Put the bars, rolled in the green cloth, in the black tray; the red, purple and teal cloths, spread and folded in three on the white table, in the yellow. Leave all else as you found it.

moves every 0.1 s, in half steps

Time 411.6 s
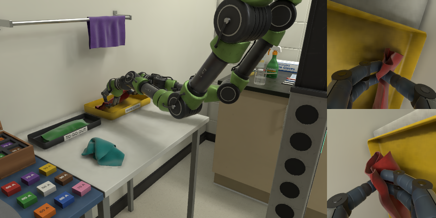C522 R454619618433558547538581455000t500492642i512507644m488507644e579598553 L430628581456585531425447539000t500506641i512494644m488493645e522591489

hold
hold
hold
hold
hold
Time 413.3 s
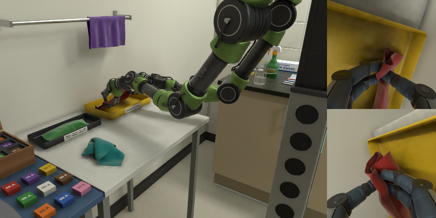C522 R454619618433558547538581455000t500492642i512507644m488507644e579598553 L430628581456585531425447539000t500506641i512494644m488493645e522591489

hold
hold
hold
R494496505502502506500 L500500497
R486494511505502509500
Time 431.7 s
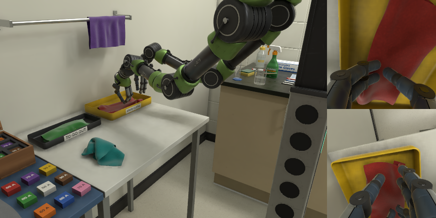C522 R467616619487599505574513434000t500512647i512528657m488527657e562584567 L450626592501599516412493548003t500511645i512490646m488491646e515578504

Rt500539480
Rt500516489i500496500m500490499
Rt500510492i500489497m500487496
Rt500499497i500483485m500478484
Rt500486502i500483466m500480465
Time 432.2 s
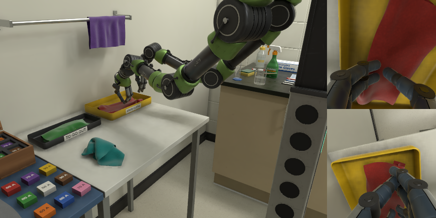C522 R467616619487599505574513434000t500521642i512519652m488518652e562584567 L450626592501599516412493548003t500511645i512490646m488491646e515578504

Rt500478504i500487456m500490456
Rt500481504i500495462m500494464
Rt500483506m500503478
Rt500481510i500501487m500501488
Rt500480513i500500490m500501491
Rt500476515i500499492m500501493
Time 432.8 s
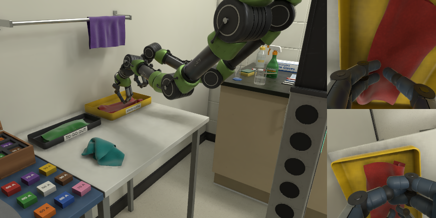C522 R467616619487599505574513434000t500526626i512515620m488514619e562584567 L450626592501599516412493548003t500511645i512490646m488491646e515578504

Rt500466520i500502500m500504501
Rt500440527i500519520m500521521
Rt500415525i500547529m500548529
Rt500408520i500562524m500562525
Rt500414512i500560513
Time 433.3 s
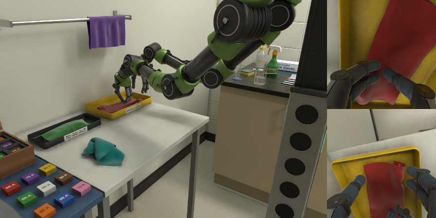C522 R467616619487599505574513434096t500448654i512561651m488561651e562584567 L450626592501599516412493548003t500511645i512490646m488491646e515578504

Rt500458491m500526498
Rt500483493i500508497m500508497
Rt500492496m500503498
Rt500499499i500501499m500502499
R502498496500504500500 L498498494502502499500
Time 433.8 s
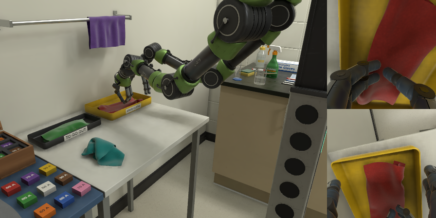C522 R467616619487599505574513434126t500424645i512576647m488576647e562584567 L450626592501599516412493548003t500511645i512490646m488491646e515578504

R501498494498510501500t500501500i500498500m500499500 L493498488503502497500
R500498490496518501500t500501500 L484498477505500496500
R500498487493526501500m500499500 L476498471507500496500
R500496484491532502500t500504502i500497501m500497501 L472498466509500495500
R499496483491536502500t500501500i500500499m500500499 L470500463509502495500
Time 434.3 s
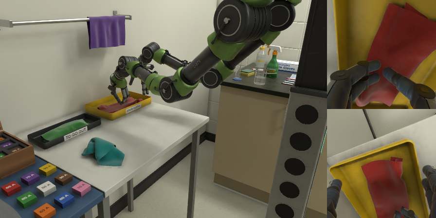C522 R467616617486599503561511422126t500426646i512573647m488573647e561584566 L446626588504598521413493548003t500511645i512490646m488491646e514579501

R498496481491540502500t500505502i500497501m500496501 L471498464508502494500
R499498480490542500500t500501499i500499499m500499499 L475498469506500495500
R500498482488540502500t500504501i500497501m500497501 L482498478505500496500
R500498482488538502500t500499498i500500499m500500499 L489500486
R500496482491538502500t500502501i500498501m500498501
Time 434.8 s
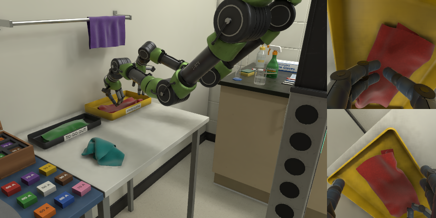C522 R466615614485599499535504406124t500429646i512570647m488570647e558582564 L441626583507597524413494548003t500511645i512490646m488491646e511581497

R499496480490538500500t500499499i500500499m500500499 L497500497
R499496477488540502500t500503501i500498501m500498501 L497500497
R499496477488542502500t500499499i500500499m500500499
R498496476488544502500t500503501i500498501m500498501 L497500497
R498496476488544502500t500499499i500500499m500500499
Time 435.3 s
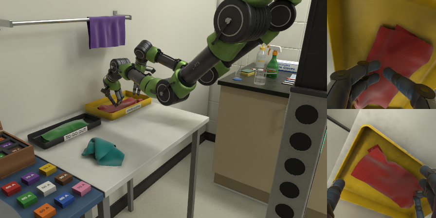C522 R465615609483598496504496400121t500431647i512569647m488569648e555580563 L440626582507597524413494548003t500511645i512490646m488491646e510581496

R500496474488544502500t500503501i500498501m500498501 L499502498
R501496476488544502500t500499499i500500499m500500499
R499496477488542502500t500503501i500497501m500498501 L500502497
R499496477490538500500t500499499i500500499m500500499 L500502497
R501498479490534500500t500503501i500498501m500498501 L500504497
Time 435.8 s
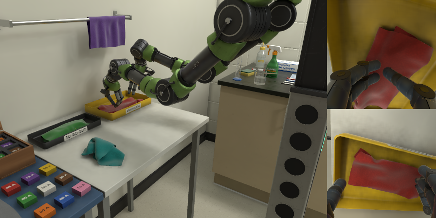C522 R465615604480598493473488405118t500432646i512567647m488567647e552577562 L440627582507597524413494548003t500511645i512490646m488491646e510580496

R500498482492530499500t500499499i500500499m500500499 L502504499
R501498486493524501500t500503501i500498501m500498501 L502502499
R501496489496518501500t500508501i500493501m500494501 L502502499
R504500492496512501500t500501500i500499500m500500499 L502502499
R503504495t500504501i500497501m500497501 L502502499
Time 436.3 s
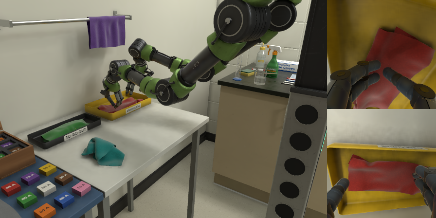C522 R465614601478597492458483411110t500437647i512563648m488564648e550575562 L440628582507597524413494548003t500511645i512490646m488491646e510580496

R503514497t500494498i500505498m500504498 L502504499
R503526497i500504499m500503499 L503504500
R503536497 L503504500
R502542499 L503504500
R502544499 L503504500
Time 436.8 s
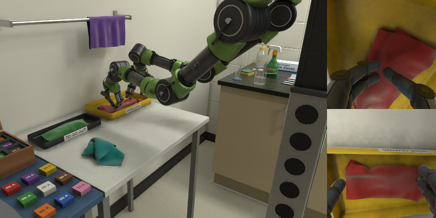C522 R465622601478597492458483411118t500432645i512567647m488567647e551576562 L440629583507597524413494548003t500511645i512490646m488491646e510580496

R502542499 L503504500
R504536499
R504526499
hold
R502504499
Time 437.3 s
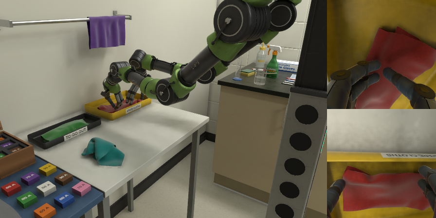C522 R465628601478597492458483411118t500432645i512567647m488567647e552577561 L440630583507597524413494548003t500511645i512490646m488491646e510580497

R502500499 L502500499
hold
hold
R503500500
R504502502 L500500500
R504506502 L498502501
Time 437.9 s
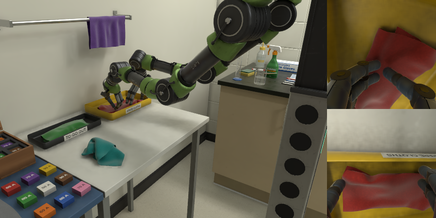C522 R465628601478597492458483411118t500432645i512567647m488567647e552577561 L440630583507597524413494548003t500511645i512490646m488491646e510580497

R505508503 L497504503
R505508503 L498504501
R504508502 L498504501
R503506497 L500504500
R501504494 L502506499
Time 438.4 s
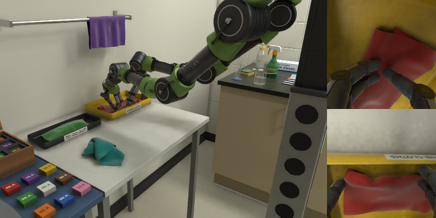C522 R465630602478597492458483411118t500432645i512567647m488567647e552577562 L439632584507597524413494548003t500511645i512490646m488491646e509579497

R498502491 L503506497
R496502493 L503506497
R498502494 L502502499
R500504497
Rt500502501
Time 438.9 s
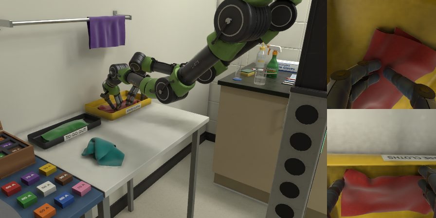C522 R465631601478597493458484411119t500430645i512567647m488567647e552577561 L439633583507597524413494548003t500511645i512491646m488491646e509579497

R502504499 Li500499501
R500504500
R498504501
R495504504
R492504506 Li500498501
R490504510
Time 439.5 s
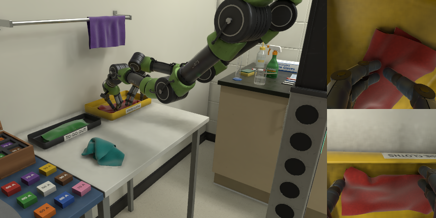C522 R464631602478597493458484411119t500431646i512567647m488567647e550576562 L439632583507597524413494548003t500511645i512491646m488491646e509579498

R489504512t500502501
R489504512
R490504510t500502500
R492504509
R495504507t500501500
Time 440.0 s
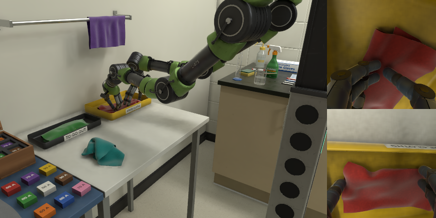C522 R461631604478597493458484411117t500433646i512567647m488567647e548572563 L439632583507597524413494548003t500511645i512491646m488491646e509579498

Li500497501
hold
Rt500499500
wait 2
R504504502
R504504505
R504504507
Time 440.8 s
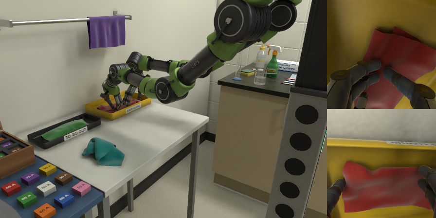C522 R461631605478597493458484411118t500432646i512567647m488567647e547571564 L439632583507597524413494548003t500511645i512490646m488491646e509579498

R503502510
R502502512t500499500
R499502511
R498502510
R495502509t500499500
